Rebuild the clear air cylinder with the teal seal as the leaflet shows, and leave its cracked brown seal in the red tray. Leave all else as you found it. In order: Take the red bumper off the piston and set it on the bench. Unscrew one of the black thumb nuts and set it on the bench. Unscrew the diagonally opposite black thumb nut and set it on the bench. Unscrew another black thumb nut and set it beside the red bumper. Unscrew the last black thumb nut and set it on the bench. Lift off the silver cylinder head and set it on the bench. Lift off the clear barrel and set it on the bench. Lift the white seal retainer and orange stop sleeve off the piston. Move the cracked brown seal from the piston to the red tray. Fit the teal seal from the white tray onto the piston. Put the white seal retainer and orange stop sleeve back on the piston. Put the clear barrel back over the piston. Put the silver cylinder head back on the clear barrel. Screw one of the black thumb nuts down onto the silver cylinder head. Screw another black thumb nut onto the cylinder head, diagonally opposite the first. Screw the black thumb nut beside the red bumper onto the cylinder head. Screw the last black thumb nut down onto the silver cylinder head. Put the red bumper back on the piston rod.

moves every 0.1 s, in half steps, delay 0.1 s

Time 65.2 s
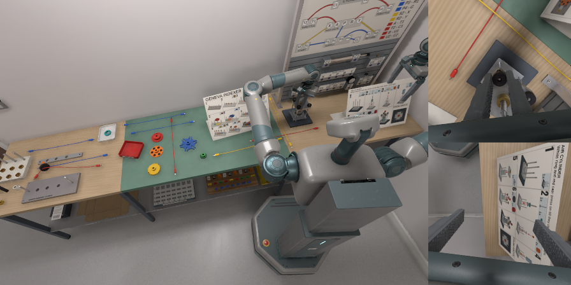C555 R721717469500600500497500600128e758674396 L611764493500600500413500550025e531702466

L498498498500362500500
L498498498500358500500e505478497
L498498498500356500500
L498498498500356500500
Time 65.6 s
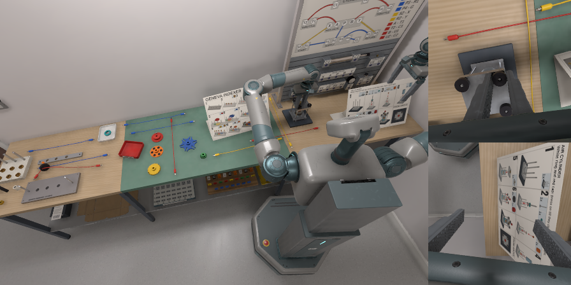C555 R721717469500600500497500600128e758674396 L611764493500600500403500475025e531700465

L498498498500356500500
L498498498500356500500
L498498498500356500500
L498498498500356500500
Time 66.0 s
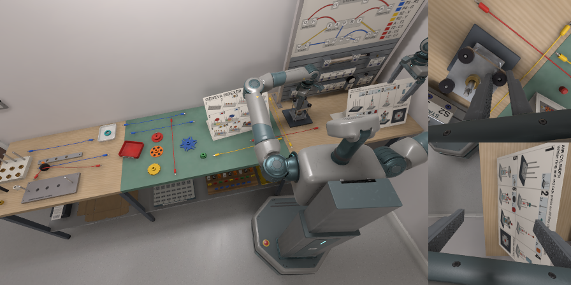C555 R721717469500600500497500600128e758674396 L611764493500600500452500412025e531696464

L498498498500356500500e509476496
L498498498500356500500
L498498498500356500500
L498498498500356500500
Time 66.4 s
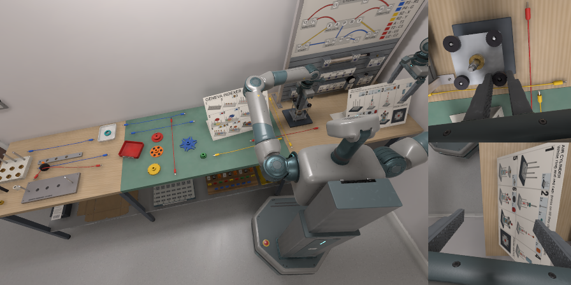C555 R721717469500600500497500600128e758674396 L611764493500600500540500409025e531691463

L498498498500358500500
L498498498500358500500
L498498498500356500500e512470492
L498498498500356500500
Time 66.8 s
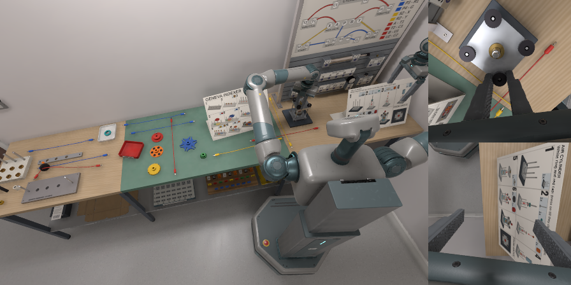C555 R721717469500600500497500600128e758674396 L611764493500600500594500466025e532687462

L498498498500356500500
L498498498500356500500
L498498498500356500500
L498498498500356500500
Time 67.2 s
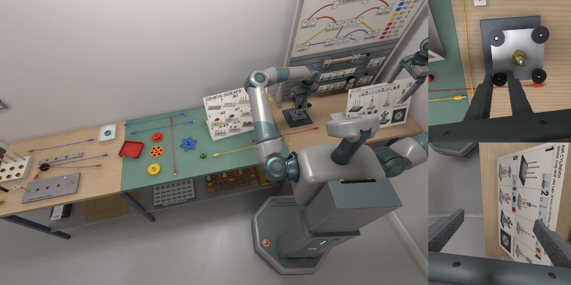C555 R721717469500600500497500600128e758674396 L611764493500600500593500536025e533683461

L498498498500364500500e519464487
L498494498500402500500
L498492498500446500500
hold
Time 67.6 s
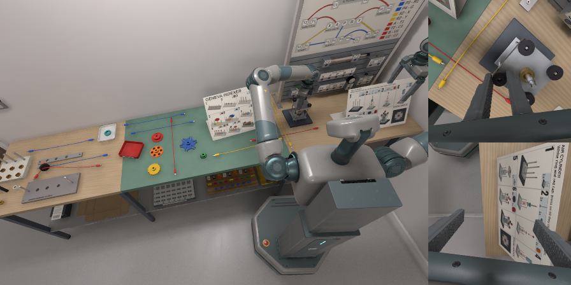C555 R721717469500600500497500600128e758674396 L611764493500600500549500587025e535677459

hold
L498496498
hold
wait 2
L498476498
